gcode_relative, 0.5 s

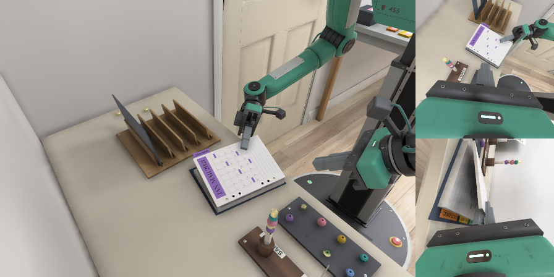R 414 -226 63, 80 56 -21, 7 27 96, 5. L 460 11 220, 14 -73 -67, -98 -18 0, 0. Base. Camera 851 151 617, -46 -58 -67, -77 64 -2

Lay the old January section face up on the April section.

T1 G91 G1 X-0.2 Y-0.3 Z-0.4 A-2.4 B0.4 C0.1 S22.5
T2 G91 G1 X0.0 Y0.0 Z0.0 A0.0 B0.0 C0.0 S0.3
